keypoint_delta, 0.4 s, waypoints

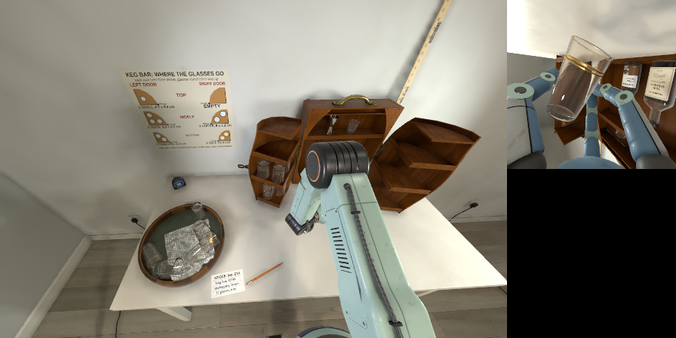R 368 682 465, 79 36 50, -36 -39 85, 36, tips 0 -60 147, 7 5 147, -8 5 147. Base. Head -3 43. Camera 784, 0 68 73, 100 0 0

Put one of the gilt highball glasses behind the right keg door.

R648517530493450549482484518t500526498i494486493m506487494 B500500500
